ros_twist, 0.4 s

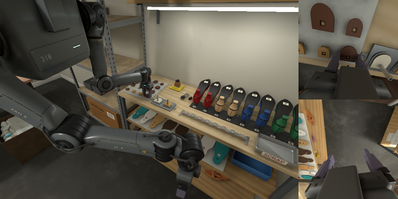R 584 -90 115, 0 0 -100, 0 -100 0, 94. L 180 526 29, 0 0 -100, 97 -23 0, 49. Base. Camera 577 -374 699, -32 75 -59, 93 36 -4

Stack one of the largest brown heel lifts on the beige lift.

right_twist: {linear: {x: 0.000, y: 0.000, z: 0.000}, angular: {x: 0.00, y: 0.00, z: 0.00}}
right_gripper: {position: 0.094}
left_twist: {linear: {x: 0.003, y: -0.001, z: 0.031}, angular: {x: 0.00, y: 0.00, z: 0.00}}
left_gripper: {position: 0.039}
cmd_vel: {linear: {x: 0.000, y: 0.000}, angular: {z: 0.000}}
